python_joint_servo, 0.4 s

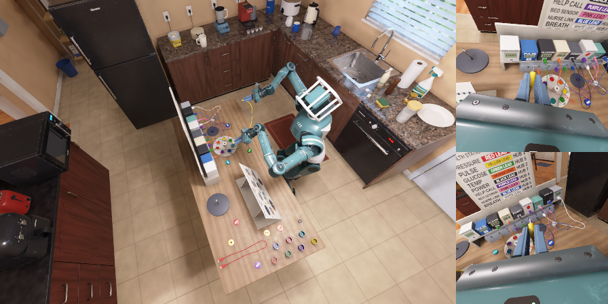R joints 127 52 -107 123 52 -58 76, 540 -153 388, 91 18 -38, 20 -98 0, 11. L joints 104 49 -84 113 55 -89 76, 557 226 334, 76 19 -62, 24 -97 1, 11. Torso joints 388. Base. Camera 377 1033 1508, 16 -51 -84, -98 -18 -8
right.servo_j([2.223, 0.902, -1.868, 2.138, 0.909, -1.019, 1.328])
right.gripper.move(0.011)
left.servo_j([1.819, 0.849, -1.470, 1.973, 0.953, -1.559, 1.322])
left.gripper.move(0.011)
torso.move(0.388)
base.move(0.000, 0.000, 0.000)

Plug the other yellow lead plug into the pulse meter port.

right.servo_j([2.201, 0.754, -1.808, 1.959, 0.977, -0.806, 1.204])
right.gripper.move(0.001)
left.servo_j([1.753, 0.657, -1.497, 1.613, 1.033, -1.639, 1.386])
left.gripper.move(0.000)
